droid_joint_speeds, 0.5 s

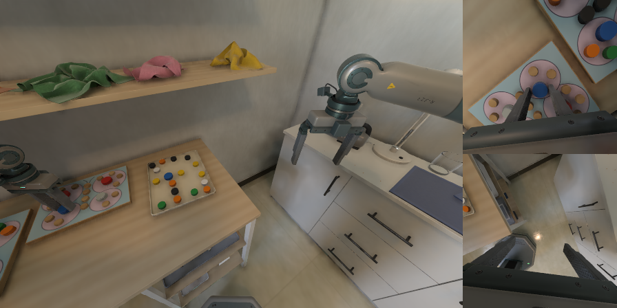R joints 106 53 -88 117 -75 98 -115, 515 -270 240, 0 0 -100, 0 -100 0, 128. L joints 36 87 -43 96 -93 83 9, 452 654 42, -1 0 -100, -3 100 0, 47. Torso joints 631. Base. Camera 139 2 585, 76 1 -65, 1 -100 0

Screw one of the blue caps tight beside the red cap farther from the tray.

[0.00, 0.00, 0.00, 0.00, 0.00, 0.00, 0.00, 0.00, -0.04, 0.01, 0.03, 0.01, -0.01, -0.02, 2.01, 0.63, 0.000, 0.000, 0.000, 0.000]
